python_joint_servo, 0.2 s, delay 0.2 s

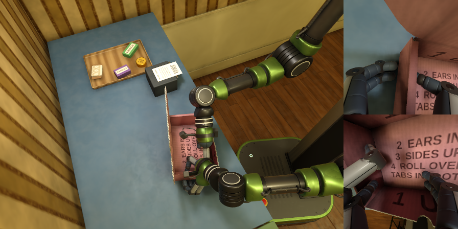R joints -18 11 81 56 -76 102, 503 50 37, -2 29 -96, -1 -96 -29, 97, tips 0 -58 147, 12 53 149, -12 58 147. L joints 0 1 87 54 -63 68, 581 122 17, 53 -12 -84, 3 -99 16, 16, tips 0 17 126, 12 -15 130, -12 -17 130. Torso joints 639. Base. Camera 624 395 921, -2 -52 -86, -100 8 -3
right.servo_j([-0.309, 0.184, 1.407, 0.972, -1.330, 1.780])
right.gripper.move(0.097)
right.move_thumb(0.000, -0.058, 0.147)
right.move_index(0.012, 0.053, 0.149)
right.move_middle(-0.012, 0.058, 0.147)
left.servo_j([-0.007, 0.014, 1.512, 0.944, -1.105, 1.180])
left.gripper.move(0.016)
left.move_thumb(0.000, 0.017, 0.126)
left.move_index(0.012, -0.015, 0.130)
left.move_middle(-0.012, -0.017, 0.130)
torso.move(0.639)
base.move(0.000, 0.000, 0.000)

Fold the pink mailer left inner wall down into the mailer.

right.servo_j([-0.301, 0.192, 1.339, 1.024, -1.308, 1.729])
right.gripper.move(0.126)
right.move_thumb(0.000, -0.078, 0.141)
right.move_index(0.012, 0.092, 0.135)
right.move_middle(-0.012, 0.086, 0.139)
left.servo_j([-0.015, 0.049, 1.544, 0.903, -1.197, 1.256])
left.gripper.move(0.019)
left.move_thumb(0.000, 0.018, 0.129)
left.move_index(0.012, -0.018, 0.130)
torso.move(0.638)
